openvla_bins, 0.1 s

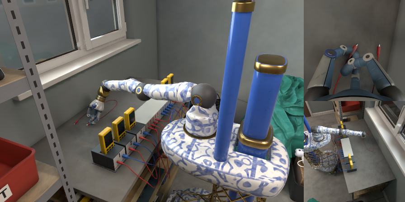R -388 133 1333, -41 91 0, -80 -36 48, 12, tips 0 -13 144, -18 -10 95, -4 7 145. Base. Camera 1501, -4 -88 -47

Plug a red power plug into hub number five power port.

128 128 128 128 128 128 0 128 128 128 128 128 128 128 128 128 128 128 128
